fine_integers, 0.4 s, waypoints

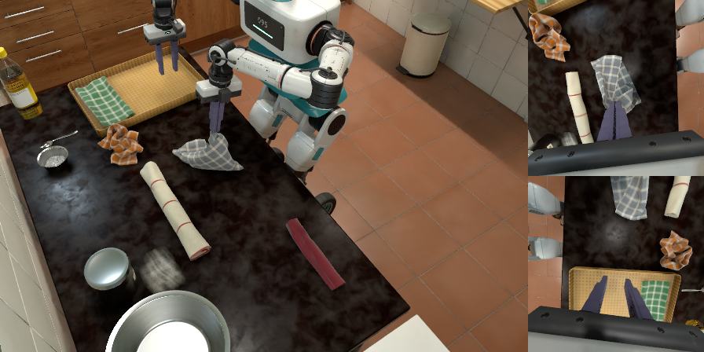R 418 -194 950, 9 -2 -100, 99 -13 9, 40. L 455 139 936, 19 -2 -98, -97 13 -19, 2. Base. Camera 974 1015 1897, -41 -50 -77, -77 63 0
41828,-19351,95021,23083,20185,905,3968,45477,13917,93600,-19744,22602,-2110,195,0,0,0

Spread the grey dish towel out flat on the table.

41828,-16524,95422,22936,20043,1266,3968,45855,17731,90179,-19767,22599,-2059,41,-3,-6,-1
